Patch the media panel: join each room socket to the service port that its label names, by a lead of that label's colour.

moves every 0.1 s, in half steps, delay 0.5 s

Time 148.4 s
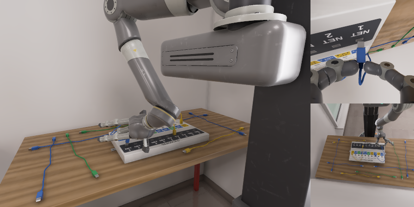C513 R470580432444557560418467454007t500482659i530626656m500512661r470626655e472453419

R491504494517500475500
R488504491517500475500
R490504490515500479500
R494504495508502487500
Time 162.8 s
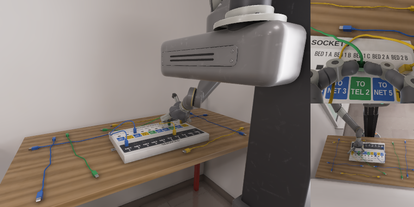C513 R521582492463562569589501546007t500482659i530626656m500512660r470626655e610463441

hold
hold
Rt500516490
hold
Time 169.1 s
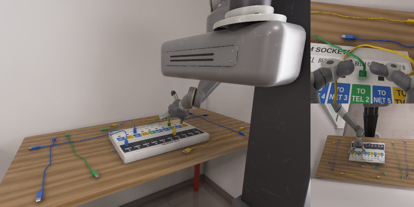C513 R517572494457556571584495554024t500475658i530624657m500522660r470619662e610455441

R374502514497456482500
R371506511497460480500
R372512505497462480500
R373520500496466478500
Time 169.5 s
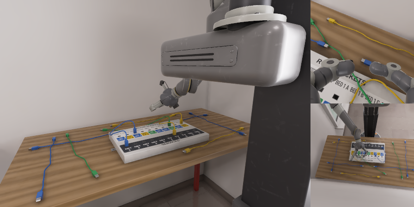C513 R491563501436559549553489584023t500476658i530625657m500522660r470619662e594445449

R378530493496470478500
R380544489496476478500
R393558487496482481500
R420570487496492488500
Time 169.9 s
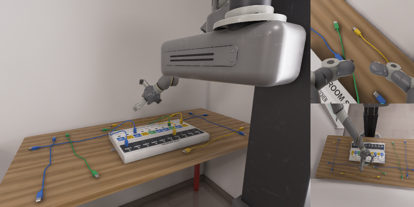C513 R466565503433568529526486596023t500476658i530625657m500522660r470619662e571445457

R450578490
R476562495500504497500
R493540498
R500518500
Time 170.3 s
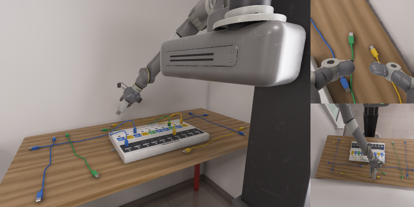C513 R440573501440579512502487599023t500476658i530625657m500522660r470619662e543454459

hold
hold
hold
R493510500500502500500
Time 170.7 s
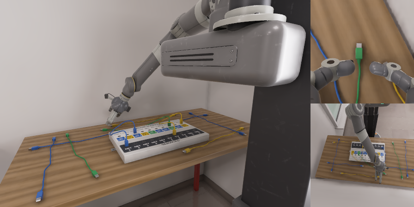C513 R430588499444582510500489599023t500476658i530625657m500522660r470619662e533464458

R487520500500504500500
R487524500
R492522503500502500500
R497524500
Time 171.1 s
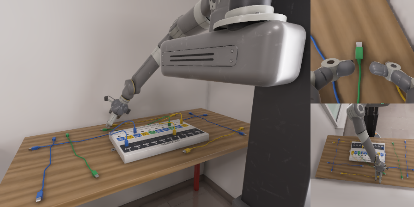C513 R430589499444582510501488599023t500476658i530625657m500522660r470619662e532464458

R500522500
R500520500
R500514500
R500508500
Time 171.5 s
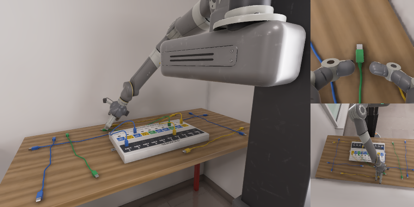C513 R427594499444582511503489599023t500476658i530625657m500522660r470619662e529469457

Rr500506494
Rr500507494
Rr500507493
Rt500503501m500495500r500505495
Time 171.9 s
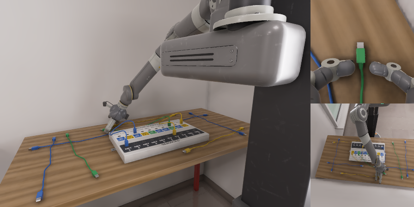C513 R427598499444582511503489599022t500476658i530625657m500522660r470619662e529473457

R500502500t500504501r500502498
R500500500m500495500
Rt500504500m500495500
Rt500503500m500495500
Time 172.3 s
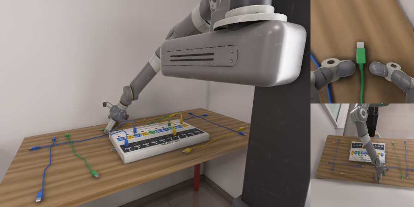C513 R427598499444582511503489599022t500477657i530625657m500522660r470622660e529473457

Rt500503500m500495500
Rt500504500m500495500
Rt500504500m500495500
R500500500t500505497i500497503m500490494r500501499
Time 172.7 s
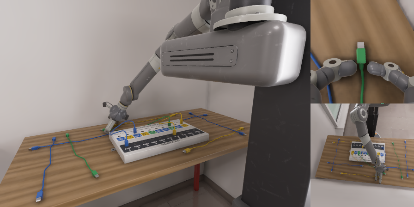C513 R427598499444582511503489599013t500480658i530625657m500516660r470622660e528473457

R500498500t500511492i500493506m500480486r500498502
R500484500t500514490m500475482r500494505e510490503
R502462499t500512492i500492506m500480487r500491507e514466505
R510428497504492499500t500508494i500492506m500486491r500490508
R521402495510482497500i500492506m500487492r500493505
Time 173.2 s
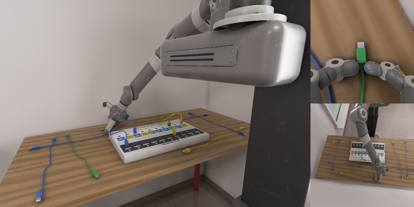C513 R427598499444582511503489599007t500483659i530625657m500513662r470622660e529473457

R542394489516468495500t500509494i500492505m500486491
R561402482522456493500t500511493i500492505m500483489
R585418480530450493500t500513492i500492505m500481487r500498501
R599436476532448493500t500514490i500492505m500478485
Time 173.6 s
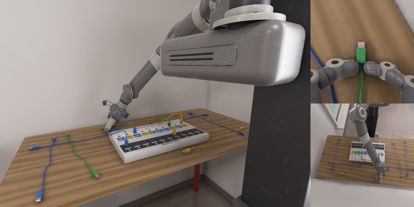C513 R428589499444582511501487599007t500482659i530615665m500512661r470612668e531465458

R608452475532448493500t500516489i500493504m500476483r500498501
R615464474532450493500t500518488m500473481r500497502
R617474473534454495500r500496502
R618482475535458494500t500519487i500498501m500471480
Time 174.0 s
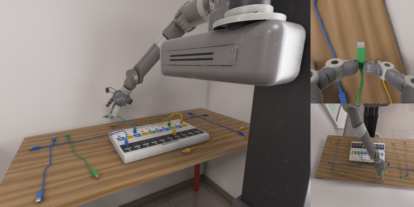C513 R441568495444583510472470591007t500482659i530606671m500512661r470608670e545444458

R620488474534460492500m500472480
R618490475534462492500r500497501
R621496475534466492500t500520487i500499500r500496502
R619498476535470494500
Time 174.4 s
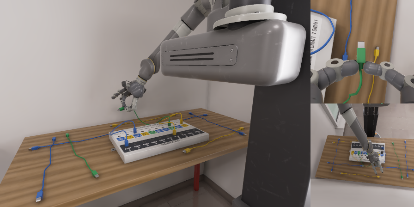C513 R462560491444582510444453568007t500482659i530599675m500512660r470605672e567432454

R617502476535472494500i500499500r500496502
R615504477536474491500i500497501
R617506480537478490500
R617508480537480490500
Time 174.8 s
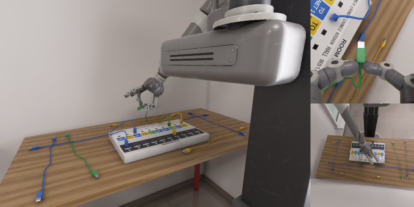C513 R492557485445581518424442530007t500482659i530598675m500512661r470600674e581420446

R616514482540482490500r500498500
R617520483543484491500
R614528483546486488500
R610536484548488487500
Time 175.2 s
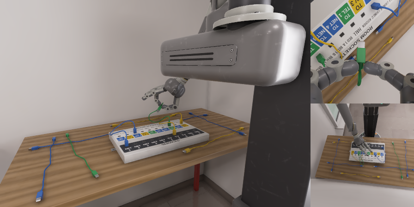C513 R514557480444578528419442501007t500482659i530596676m500512661r470597676e581410440

R588550487544492489500
R566558491540496493500
R536550495526500495500
R513536498513502498500
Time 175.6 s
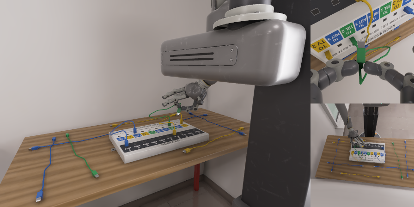C513 R540561477445571544417452473007t500482659i530595676m500512661r470595676e592415439

R502518499
Rt500517489i500498501m500476485r500498501
Rt500514491i500495502m500481489r500495503
Rt500510493m500486492r500495502
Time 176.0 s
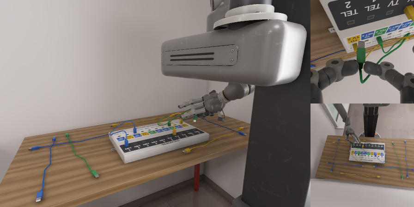C513 R558571474446558561416469456007t500482659i530594676m500512661r470595676e607435438

Ri500509496r500509496
Ri500517491r500517491
Ri500517491r500517491
Ri500516490r500516490
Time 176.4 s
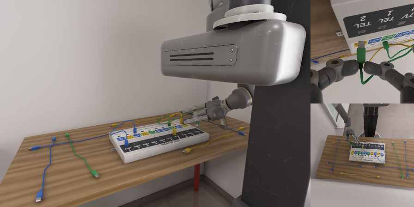C513 R559575474447556564415471455007t500482659i530594677m500512661r470594676e608438439

Ri500516489r500516489
Ri500514489r500514490
Ri500511491r500510492
Ri500507494r500508494
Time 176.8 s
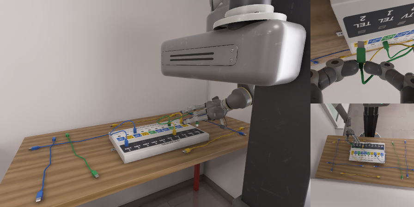C513 R559574474447557563415471455007t500482659i530602673m500512661r470602672e608438439

hold
hold
R492510506498496504500
R486520511496492508500
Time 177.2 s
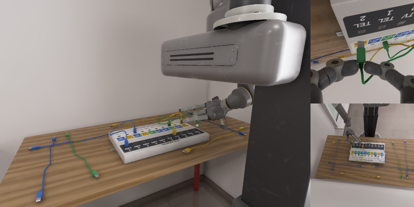C513 R559574474447557563415471455007t500482659i530621659m500512661r470621660e608438439

R488522507
R493518500
R496512498
R499510498
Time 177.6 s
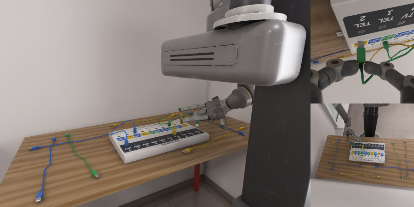C513 R558575475446556563416470455007t500482659i530625656m500512661r470626655e608439439

R501508502
R504506502
R502502499502500496500
R499502498506500491500
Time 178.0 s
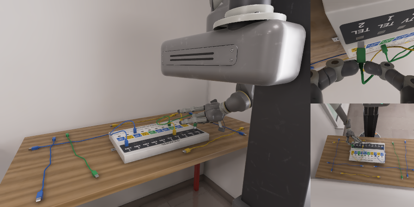C513 R556579476443556560418467453007t500482659i530625656m500512661r470626655e607443440

R493502498513500483500
R490504493516500478500
R488504491517500475500
R490506493515500479500
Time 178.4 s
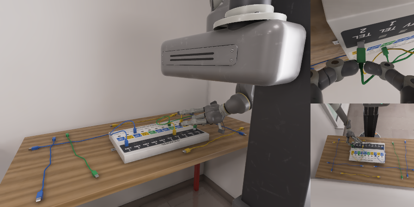C513 R556581476443556561418468453007t500482659i530625656m500512661r470626655e607444441

R492506496509502488500
hold
hold
R497504500500500497500
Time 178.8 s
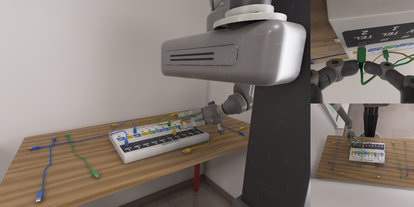C513 R555581475451557566415484450007t500482659i530625656m500513661r470626655e605445443

R496508501502500496500
R497512502
R496512505
R496512505498500501500
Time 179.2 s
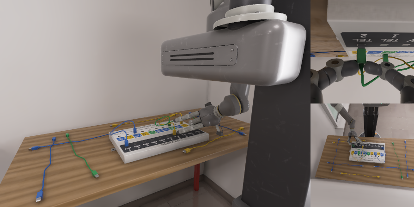C513 R554582474456557569413493450007t500482658i530625656m500513661r470626655e605447443

R498514504
R500518503i500501499
R500518503
R500514503
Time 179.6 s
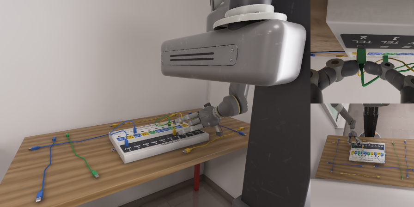C513 R554583474457557570413496450007t500483658i530625656m500513661r470626655e604449444

hold
hold
R500508500t500493501i500499502m500509500r500497502
R500502497t500492501m500511499r500497503
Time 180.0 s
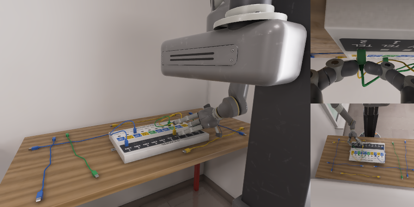C513 R553584475456557570414495450008t500482658i530626656m500513661r470627655e604450444

R500500497500500500500t500491501m500513499r500497503
R502496499m500507500
R502482496501500502500t500499500m500500501r500497503e510482493
R496462495500498503500t500501500e507460490
R473440497492486506500t500502500r500500499
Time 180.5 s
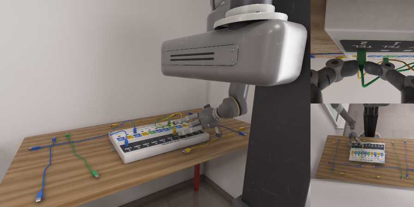C513 R553585475456557569413494450015t500479658i530626656m500518660r470626656e604450444

R445426503486472511500
R412434513482464509500m500499500r500502498
R391452518479460508500r500505496
R380468519478460504500r500505496
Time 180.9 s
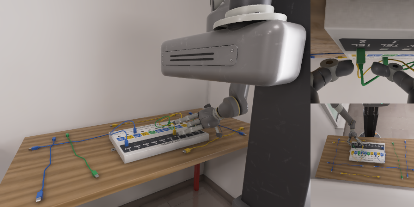C513 R553580474455557569414493450025t500475658i530625657m500523660r470623658e605446443

R375478520479462498500
R373484517479466495500
R373486517481470494500
R374490514484474489500
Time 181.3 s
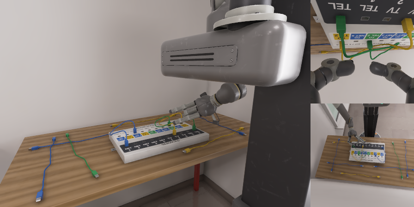C513 R536567475437561549429480432023t500476658i530625657m500522660r470621660e590427445

R372492512486478485500
R371494511488482484500
R373496510493484483500
R373498507495488484500
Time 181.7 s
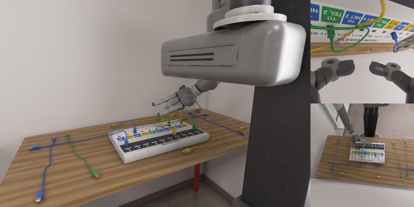C513 R508563479429568521448470420022t500476658i530625657m500522660r470624658e569419449

R372498505497492482500
R372500502499496481500
R371502501501500482500
R371504501505504484500
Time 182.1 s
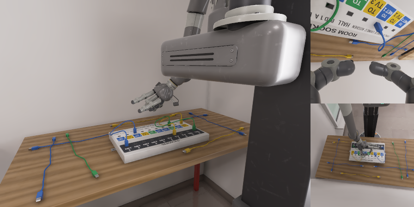C513 R480562481436577505457469416022t500476658i530625657m500522660r470623658e544417449

R373506500509506486500
R374508498510510487500
R375512496510512490500
R374514494511516494500
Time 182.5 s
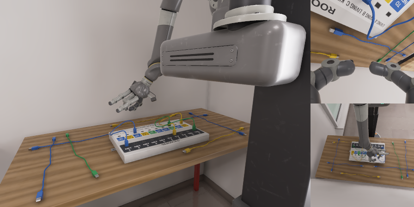C513 R456562481445584501457472414022t500476658i530625657m500522660r470623658e517417442

R376520494512518496500
R378526493513520500500
R380532492514522505500
R386544490514524509500
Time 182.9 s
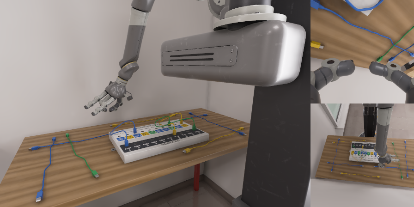C513 R424564481455589509449483416022t500476658i530625657m500522660r470623658e491423429

R396558490512522513500
R418570491510516513500
R446576495506508511500
R474562502
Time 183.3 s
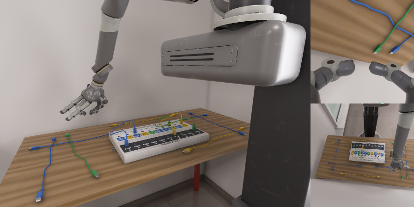C513 R400569480458588521439489421022t500476658i530625657m500522660r470623658e471438412

R494542505
R502520506
hold
hold
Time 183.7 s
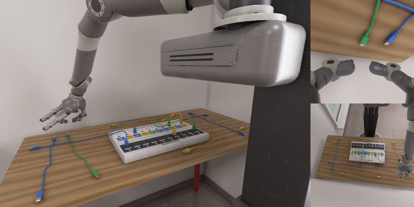C513 R377583477454583533430489429022t500476658i530625657m500522660r470623658e462461402

hold
hold
hold
hold
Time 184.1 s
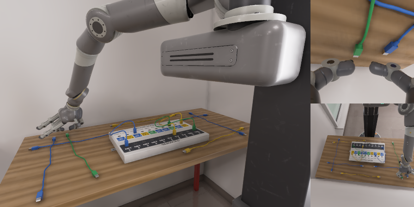C513 R376589477453582533430489430022t500476658i530625657m500522660r470623658e463468402

hold
R501500502
hold
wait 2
R502512499500512500500
